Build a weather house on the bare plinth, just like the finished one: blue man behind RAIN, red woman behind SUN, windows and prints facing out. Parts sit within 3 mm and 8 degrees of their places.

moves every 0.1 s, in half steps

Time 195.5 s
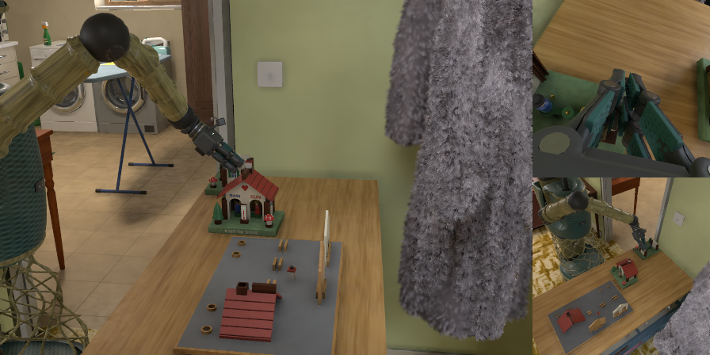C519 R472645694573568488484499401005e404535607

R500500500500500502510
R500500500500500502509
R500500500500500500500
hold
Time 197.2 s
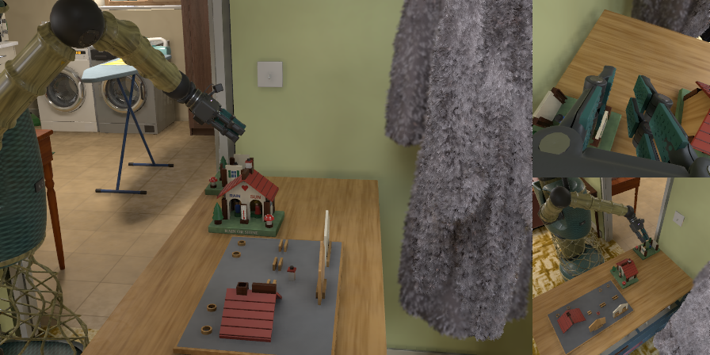C519 R475614687576564506498512401026e394524582

R530458412515476488500
R535478403513474486500
R536492397511472487500
R536498395508472485500
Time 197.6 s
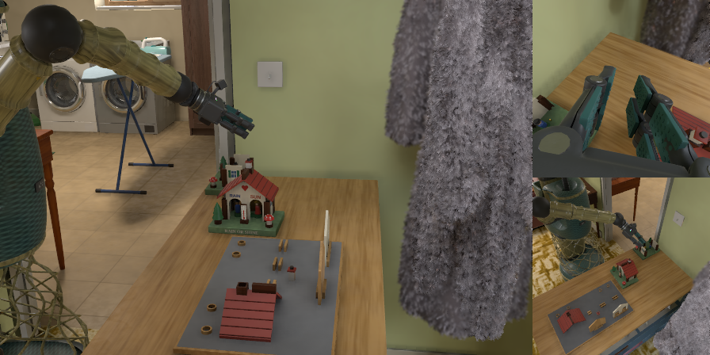C519 R482608667579556527518521404026e390529550

R534500395506472483500
R535500397502470484500
R535500397498468484500
R537500397496468484500e455536409
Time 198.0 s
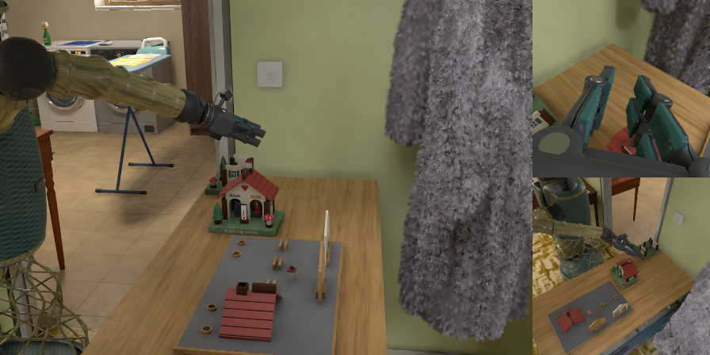C519 R490608644576546546542519411026e384542523

R535500397494468485500e452516433
R535498399490470485500e453494457
R535498399488470485500e456470487
R535498399484468488500e465452512
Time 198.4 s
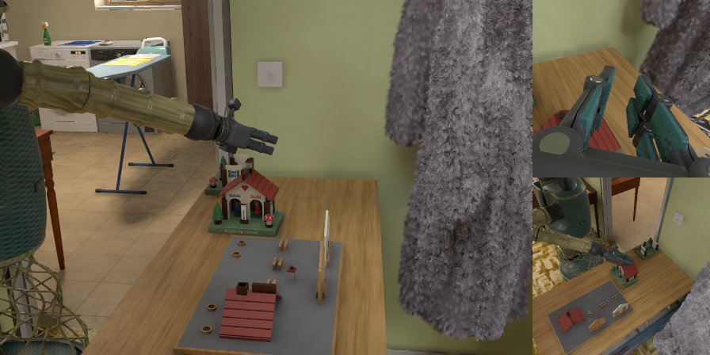C519 R498608622569540560563508423026e374541512

R533502398481468492500e475446529
R535496397481472492500
R533500398477472497500
R533500398476472499500
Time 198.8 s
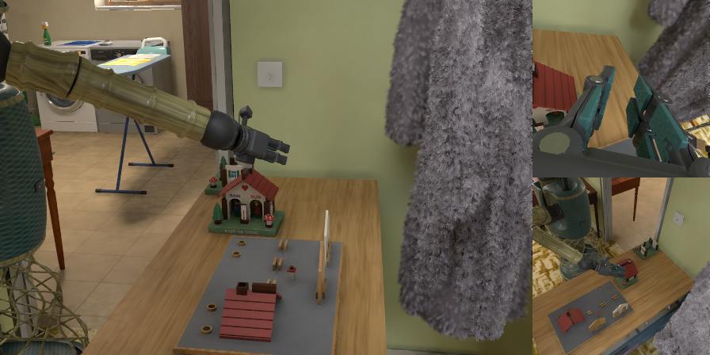C519 R505608599556546569579494439026e370532518

R535502399474474501500
R535502399474476503500
R535502399475478507500
R535504399475478509500
